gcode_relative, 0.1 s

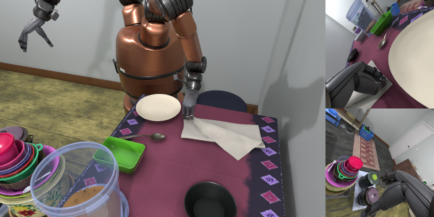R 538 109 273, 0 0 -100, 100 0 0, 81, tips 13 -10 103, 18 89 104, 3 90 105, -11 90 102. L 59 494 15, 0 -1 -100, -66 -75 1, 0, tips 13 -38 102, 18 -49 105, 3 -48 104, -10 -45 102. Camera 465 1132 617, -34 -73 -60, -90 44 -2

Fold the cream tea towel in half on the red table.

T2 G91 G1 X0.0 Y0.0 Z0.0 A0.0 B0.0 C0.0 S9.2
T2 M100 (thumb) -0.4 6.1 1.6
T2 M100 (index) 0.3 -3.9 1.1
T2 M100 (middle) 0.0 -1.7 0.7
T2 M100 (ring) 0.0 -1.8 0.0
